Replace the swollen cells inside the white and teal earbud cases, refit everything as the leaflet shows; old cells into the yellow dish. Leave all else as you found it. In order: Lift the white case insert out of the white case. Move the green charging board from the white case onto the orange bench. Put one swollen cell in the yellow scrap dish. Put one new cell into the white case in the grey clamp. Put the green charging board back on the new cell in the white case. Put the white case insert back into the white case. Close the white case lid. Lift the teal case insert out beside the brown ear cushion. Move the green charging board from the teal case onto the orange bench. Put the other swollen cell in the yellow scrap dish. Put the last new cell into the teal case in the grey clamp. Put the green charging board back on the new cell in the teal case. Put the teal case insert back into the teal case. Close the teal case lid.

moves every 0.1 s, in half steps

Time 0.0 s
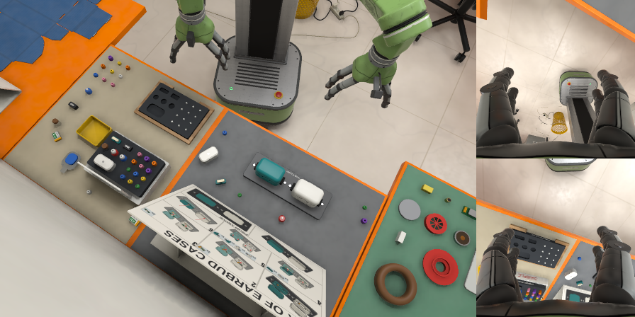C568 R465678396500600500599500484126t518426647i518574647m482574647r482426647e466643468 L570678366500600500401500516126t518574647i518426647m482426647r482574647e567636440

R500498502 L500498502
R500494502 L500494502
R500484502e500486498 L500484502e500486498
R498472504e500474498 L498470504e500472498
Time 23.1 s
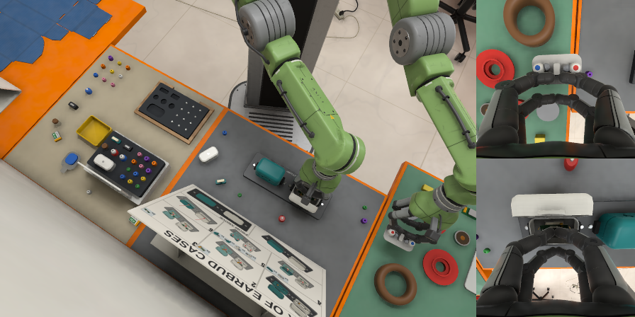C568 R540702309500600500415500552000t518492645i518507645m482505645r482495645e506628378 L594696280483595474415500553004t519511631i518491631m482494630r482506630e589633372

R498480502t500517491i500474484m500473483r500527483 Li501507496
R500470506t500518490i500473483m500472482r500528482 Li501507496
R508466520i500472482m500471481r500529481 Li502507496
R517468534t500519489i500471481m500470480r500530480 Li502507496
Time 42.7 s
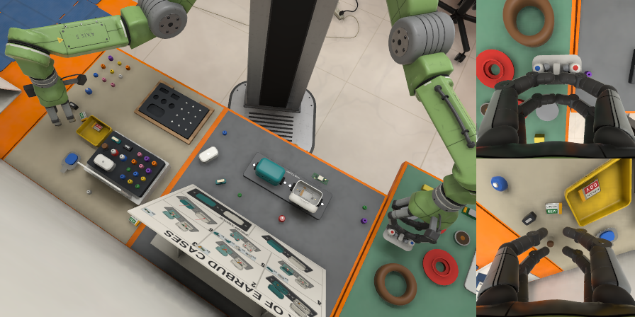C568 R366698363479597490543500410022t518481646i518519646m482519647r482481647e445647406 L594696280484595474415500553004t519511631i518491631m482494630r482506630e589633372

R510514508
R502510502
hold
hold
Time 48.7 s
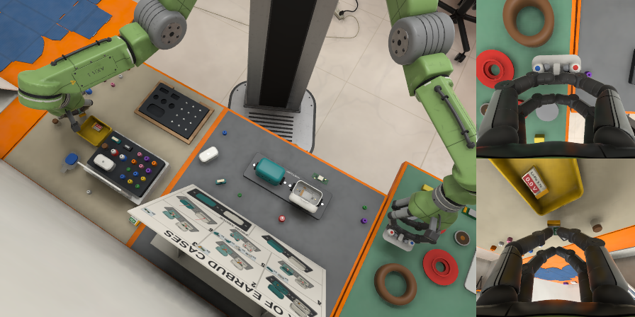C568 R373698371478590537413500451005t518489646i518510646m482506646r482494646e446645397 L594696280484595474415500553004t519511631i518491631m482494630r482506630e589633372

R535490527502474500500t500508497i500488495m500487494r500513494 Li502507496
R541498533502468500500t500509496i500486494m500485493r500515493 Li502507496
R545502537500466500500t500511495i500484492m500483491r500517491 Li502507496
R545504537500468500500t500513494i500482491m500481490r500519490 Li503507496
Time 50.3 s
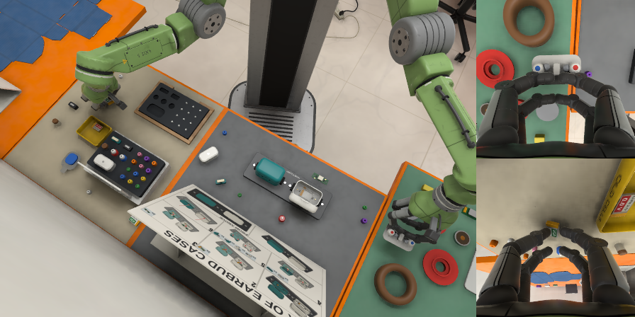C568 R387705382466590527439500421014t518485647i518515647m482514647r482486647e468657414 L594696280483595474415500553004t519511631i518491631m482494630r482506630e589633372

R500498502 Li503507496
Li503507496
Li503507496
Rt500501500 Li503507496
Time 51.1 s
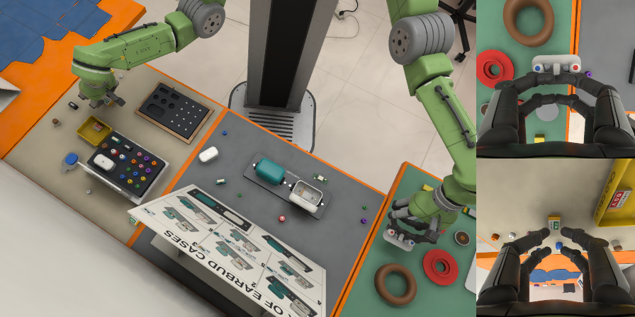C568 R387701382466591525442501418017t518484646i518516647m482516647r482484647e468656414 L594696280484595474415500553004t519511631i518491631m482494630r482506630e589633372

R500454502502466488500i500503500m500503500 Li503507496
R500456502502464486500 Li503507496
R500460500502464486500 Li503507496
R500466494502466488500 Li503507496
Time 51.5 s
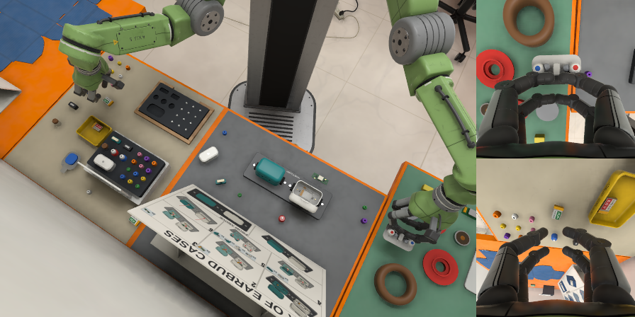C568 R387692381469593518466506406022t518481646i518519647m482519647r482481647e467654415 L594696280483595474415500553004t519511631i518491631m482494630r482506630e589633372

R500470486502466488500 Li503507496
R501476478502464490500 Li503507496
R503484472500464490500 Li503507496
R505492466500464490500 Li503507496
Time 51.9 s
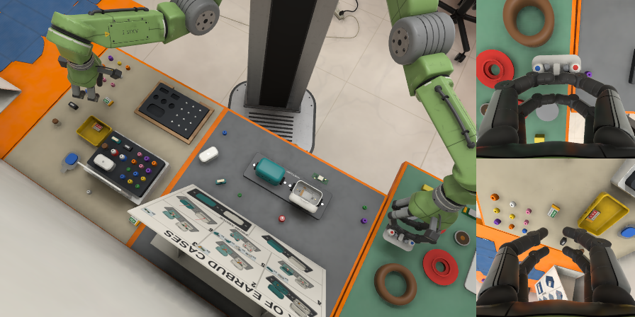C568 R388687376473596510492509401022t518481646i518519647m482519647r482481647e464652413 L594696280484595474415500553004t519511631i518491631m482494630r482506630e589633372

R503498462500464492500 Li503507496
R503498460498464492500 Li503507496
R505498462498466494500 Li503507496
R505498464498470494500 Li503507496
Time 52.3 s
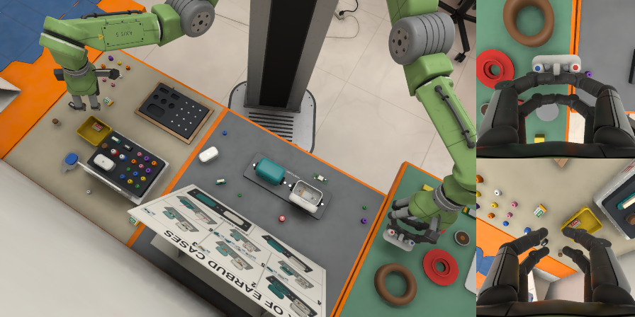C568 R388687367476597503519508402022t518481646i518519647m482519647r482481647e461651410 L594696280484595474415500553004t519511631i518491631m482494630r482506630e589633372

R503500474498478496500 Li503507496
R502498488498488498500 Li503507496
Li503507496
Li503507496
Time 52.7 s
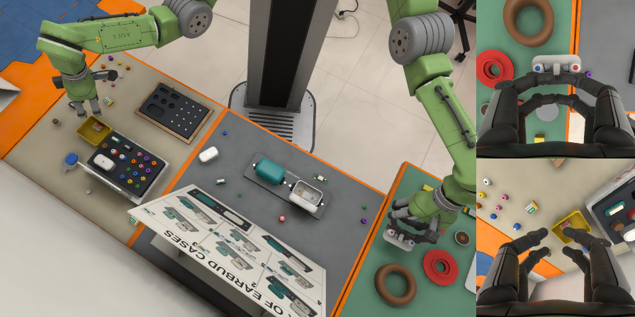C568 R389687364478598500530507405022t518481646i518519647m482519647r482481647e460650409 L594696280484595474415500553004t519511631i518491631m482494630r482506630e589633372

Li503507496
Li503507496
Li503507496 B498500498
Li503507496 B496499495
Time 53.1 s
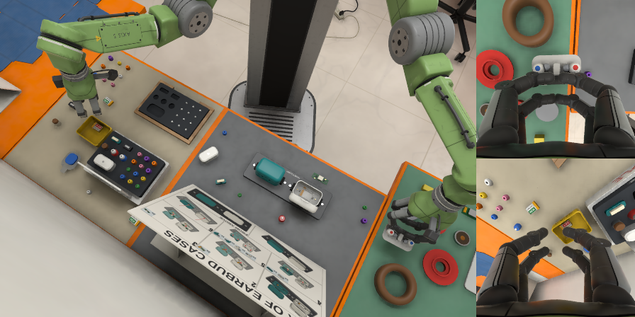C568 R389687364478598500529507405022t518481646i518519647m482519647r482481647e460650409 L593696280483595474415500553004t519511631i518491631m482494630r482506630e589633372

R500498504 Li503507496 B494499492
Li503507496 B493499490
Li503507496 B491498489
Li503507496 B491498488
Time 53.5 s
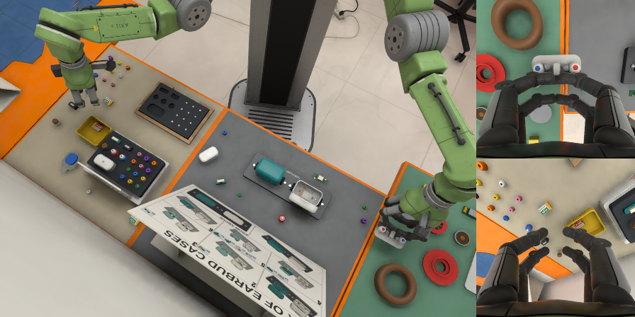C568 R386687371478598501527507404022t518481646i518519647m482519647r482481647e459650414 L589696282483595474417500555004t519511631i518491631m482494630r482506630e586633374

Li503507496 B490498487
Li503507496 B490498487
Li503507496 B491498488
Li503507496 B492499490
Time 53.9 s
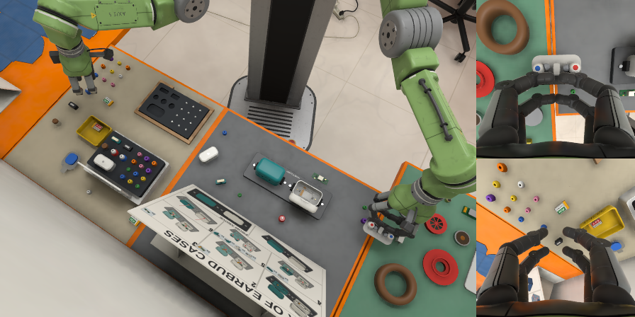C568 R383687382478598502523507403022t518481646i518519647m482519647r482481647e458650421 L582696284482595475419500559004t519511631i518491631m482494630r482506630e584633376

Li503507496 B494499492
Li503507496 B495499494
Li503507496 B497499496
Li503507496
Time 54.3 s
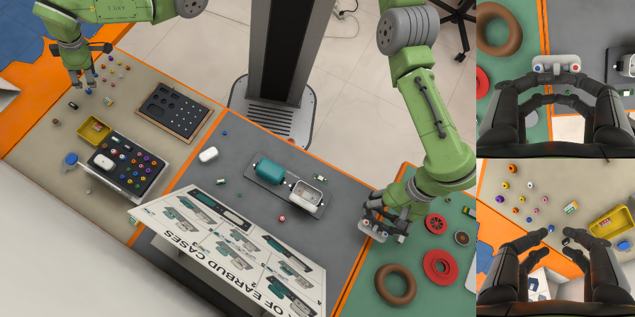C568 R382687387478598502521507402022t518481646i518519647m482519647r482481647e457650425 L579696285481595475420500560004t519511631i518491631m482494630r482506630e582633377

Li503507496
Li503507496
Li503507496
Li503507496
Li503507496
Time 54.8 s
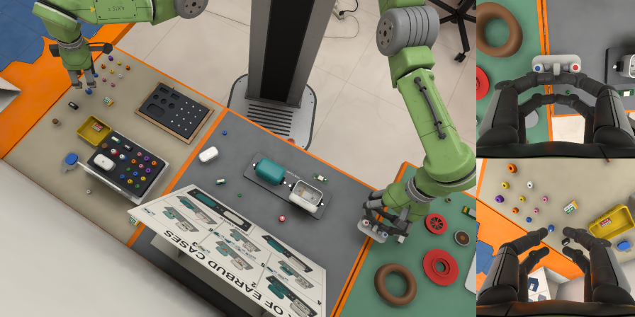C568 R382687386478598502521507402022t518481646i518519647m482519647r482481647e457650425 L580696285481595475420500560004t519511631i518491631m482494630r482506630e582633378

Li503507496
Li503507496
Li503507496
Li503507496
R502498498500496500500 Li503507496
R504498488498488498500 Li503507496
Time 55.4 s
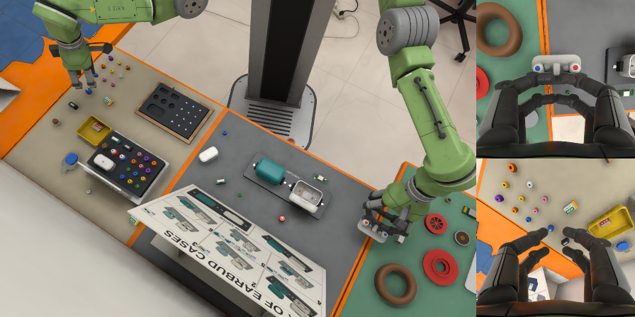C568 R382687386478598502522507403022t518481646i518519647m482519647r482481647e457650425 L579696285481595475420500560004t519511631i518491631m482494630r482506630e582633377

R505498478498480498500 Lt499495497i503507496
R507500472498474498500 Li503507496
R507504470496470498500 Li503507496
R505510476496470498500 Lt500496497i503507496
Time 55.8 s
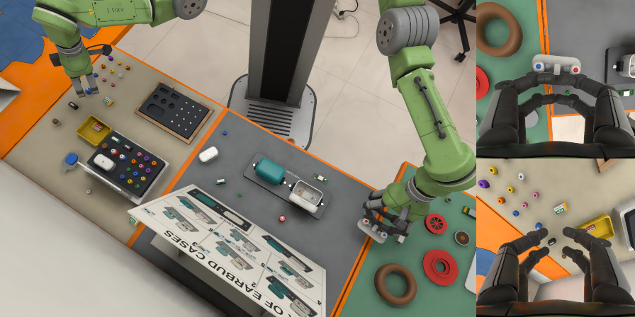C568 R384688379481598495542504409022t518481646i518519647m482519647r482481647e457650424 L579696285481595475420500560004t518511631i518491631m482494630r482506630e582633377

R504518482496470498500 Li503507496
R502524488496470500500 Li503507496
R502528490496470500500 Li503507496
R504530492494468500500 Li503507496
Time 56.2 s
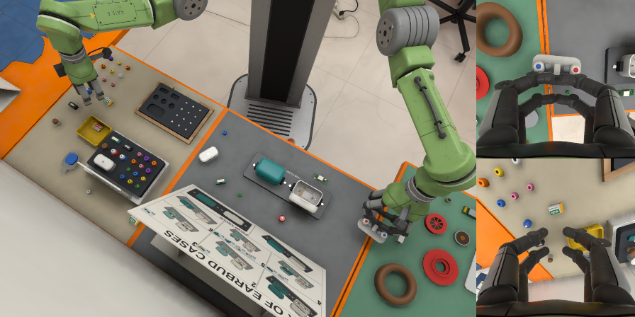C568 R384693376483598489562502421022t518481646i518519647m482519647r482481647e457651424 L579696285481595475420500560004t518511631i518491631m482494630r482506630e582633378

R504532494494468500500 Li503507496
R502530494496472502500 Li503507496
R502524494496478502500 Li502507496
R502512498 Li502507496
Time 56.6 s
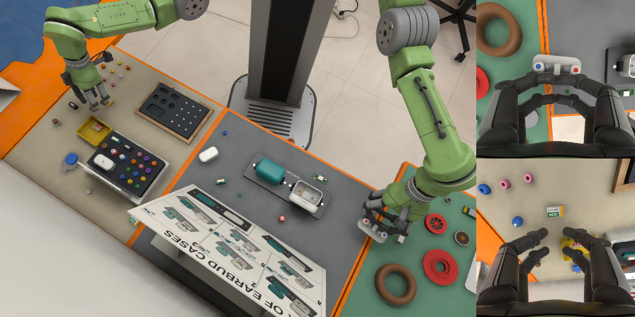C568 R384699374485597483575500434022t518481646i518519647m482519647r482481647e458652426 L579696285481595475420500560004t518511631i518491631m482494630r482506630e582633378

Li502507496
R502498502500500500500 Li502507496
Li502507496
Li502507496
R502502504500498500500 Li502507496
R504514506500496500500 Li502507496
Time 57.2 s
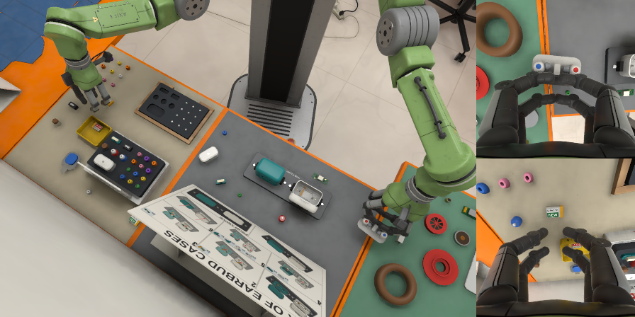C568 R385700374485597483576500435022t518481646i518519647m482519647r482481647e458652426 L579696285481595475420500560004t518511631i518491631m482494630r482506630e582633378

R508524508500494500500 Li502507496
R508524508500494500500 Li502507496
R506522508500496500500 Li502507496
R504520506 Li502507496
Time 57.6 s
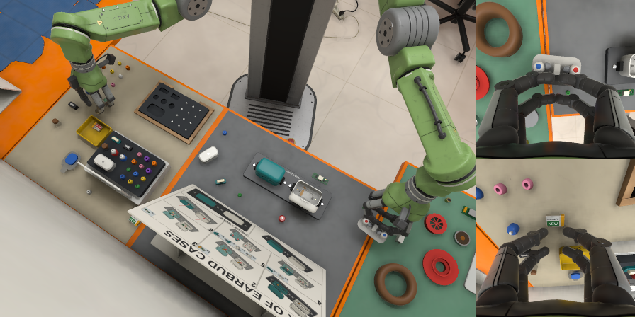C568 R386705375486598483578500438022t518481646i518519647m482519647r482481647e459653427 L579696285481595475420500560004t518511631i518491631m482494630r482506630e582633378

R502516502 Li502507496
Li502507496
Li502507496
Rt500499500m500498500r500502500 Li502507496
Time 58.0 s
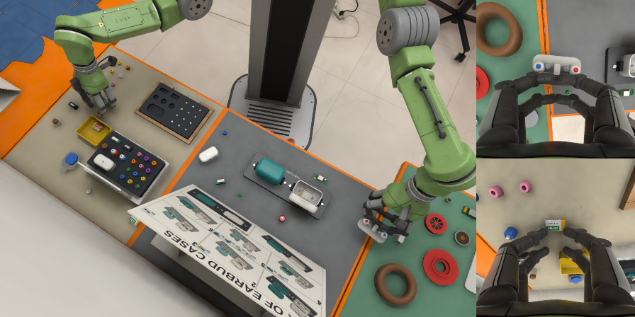C568 R386707375486598483578500438022t518481646i518519647m482519647r482481647e460654427 L580696285481595475420500560004t518511631i518491631m482494630r482506630e582633377

Rm500495500r500505500 Li502507496
Rm500495500r500505500 Li502507496
Rm500494500r500506500 Li502507496
Rm500494500r500506500 Li502507496
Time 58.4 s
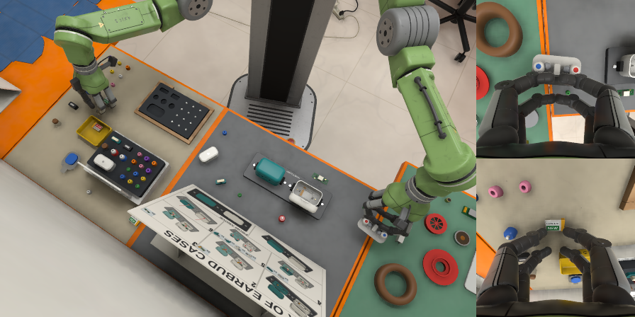C568 R386707375486598483579500438023t518480646i518519647m482514647r482486647e460654427 L580696285481595475420500560004t518511631i518491631m482494630r482506630e582633377

Rm500494500r500506500 Li501507496
Rm500494500r500506500 Li501507496
Rm500494500r500506500 Li501507496
Rt500505498i500491497m500491496r500509496 Li501507496
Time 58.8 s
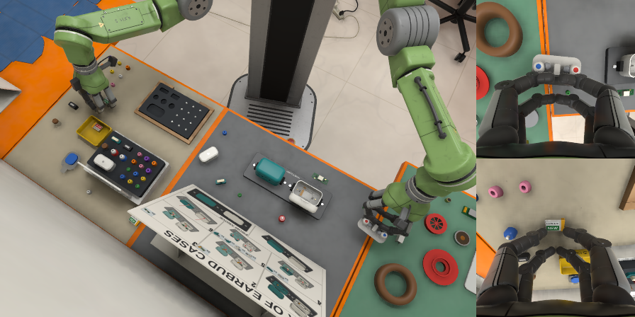C568 R386707375486598483579500438023t518480646i518519647m482507647r482493647e460654427 L580696285481595475420500560004t518511631i518491631m482494630r482506630e582633377

Li501507496
Rt500506499i500490498m500492496r500508496 Li501507496
Ri500492498 Li501507496
R500498502m500493497r500507497
R500496502
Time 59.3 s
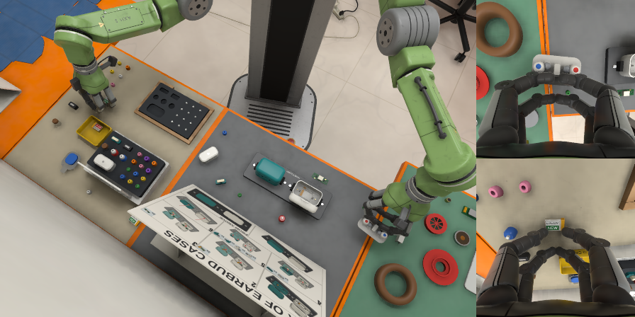C568 R386707375486598483578500438019t518482646i518517646m482506646r482494646e460654427 L580696285481595475420500560004t518511631i518491631m482494630r482506630e582633377

R500496502
Rt500504498i500492497m500491496r500509496
Ri500491497m500490496r500510496
Rt500506498i500490496m500489495r500511495
Rt500507498i500489496m500488494r500512494
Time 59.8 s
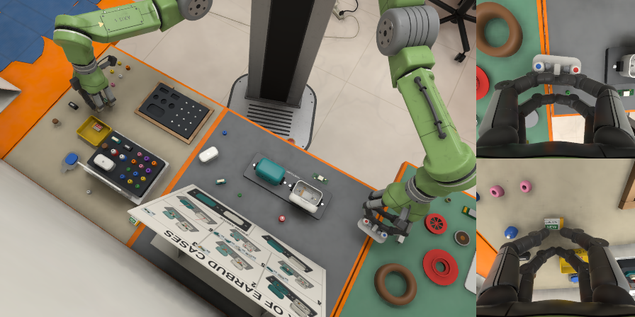C568 R386706375486598483578500438014t518484646i518514646m482506646r482494646e460654427 L580696285481595475420500560004t518511631i518491631m482494630r482506630e582633377

Rt500508497i500487495m500486493r500514493
Rt500509497i500486495m500485493r500515493
Rt500510496i500485494m500484492r500516492
hold
R500500502
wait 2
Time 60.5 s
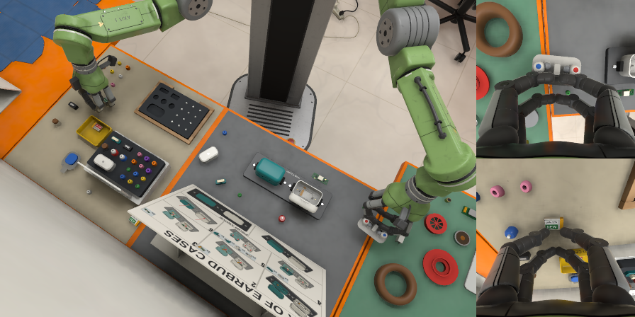C568 R386706375486598483578500438014t518484646i518514646m482505646r482495646e459654427 L580696285481595475420500560004t518511631i518491631m482494630r482506630e582633377

R500492502
R500480502
R500468502
R502460502
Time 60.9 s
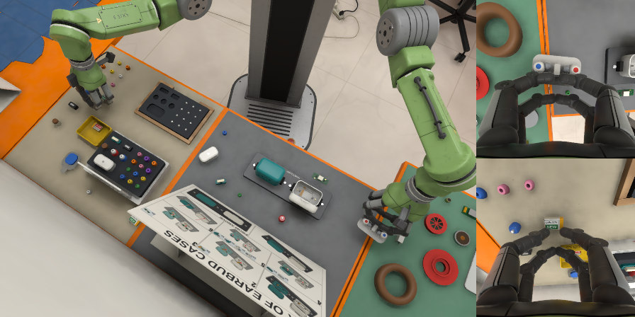C568 R386702376486597483578500438014t518484646i518514646m482505646r482495646e459653427 L579696285481595475420500560004t518511631i518491631m482494630r482506630e582633377

R504456500500496500500
R512456498500492500500t500511496i500483493m500482491r500518491
R534466491504480502500
R556474483508464504500
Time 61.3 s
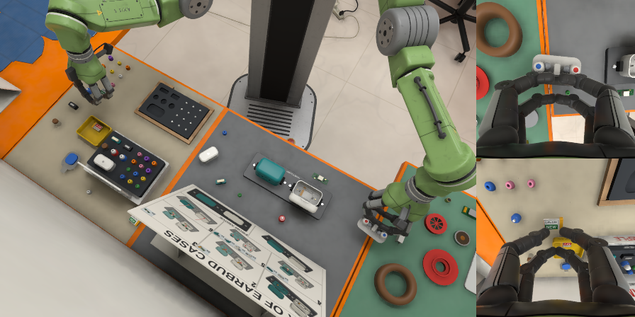C568 R391694374487598483585502447014t518484646i518514646m482505646r482495646e460652427 L579696285481595475420500560004t518511631i518491631m482494630r482506630e582633377

R575474474512450504500t501514494i500480490m500479488r500521488
R589470470512442504500t501517493i500476488m500476486r500524486
R595474470512440504500t500519491i500473486m500473483r500527483
R597480470512438502500t500522489i500470483m500470480r500530480
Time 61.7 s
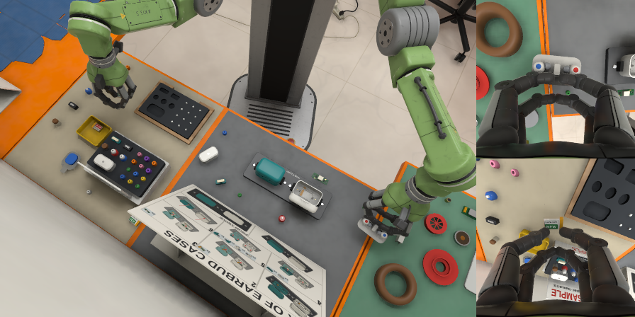C568 R410688367490599487599509487014t518484646i518513646m482505646r482495646e467651428 L580696285481595475420500560004t518511631i518491631m482494630r482506630e582633378

R597486468510436500500t500524487i500467480m500467477r500533477
R597492468510436500500
R599498468508438498500
R599500468508438498500
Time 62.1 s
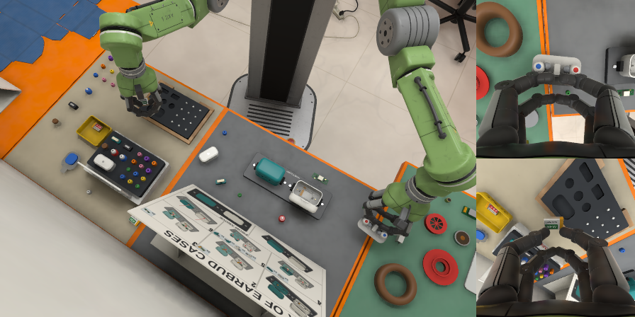C568 R431687360495599490594508534014t518484646i518514646m482505645r482495645e473649428 L580696285481595475420500560004t518511631i518491631m482494630r482506630e582633377

R599500468508438498500
R599500468508436498500
R597500468508438498500
R597500468508438498500
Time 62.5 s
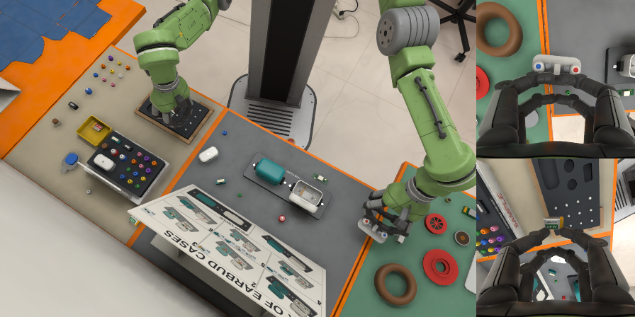C568 R450687354498600495572505569014t518484646i518514646m482505645r482495645e476647427 L580696285481595475420500560004t518511631i518491631m482494630r482506630e582633377

R595500470506440498500
R589498472506444498500
R570498478506456498500
R548498485504470498500
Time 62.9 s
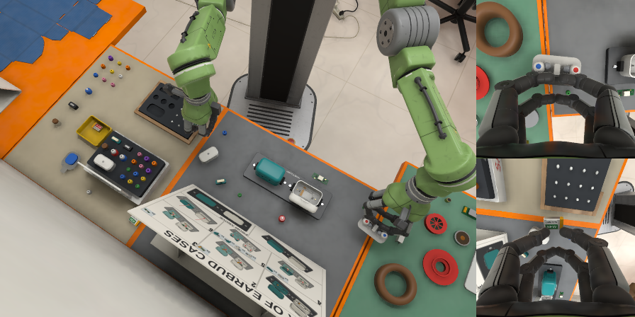C568 R469687347499600501537500593014t518484646i518514646m482505645r482495645e478644422 L580696285481595475420500560004t518511631i518491631m482494630r482506630e582633378

R524498493500484498500t500521490i500470483m500470481r500530481
Rt500515494i500478489m500478488r500522488
Rt500510496i500485493m500485492r500515492
hold
